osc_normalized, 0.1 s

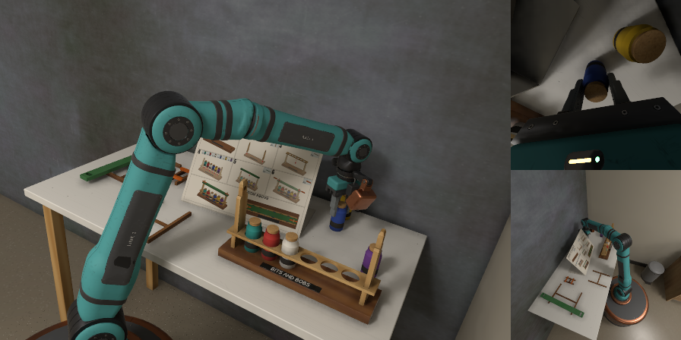R 685 -399 67, 0 -1 -100, 87 -49 1, 43. Camera -428 -718 735, 78 45 -44, 54 -84 10

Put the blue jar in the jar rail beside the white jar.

[0.001, -0.001, 0.050, 0.000, 0.000, 0.000, 0.40]
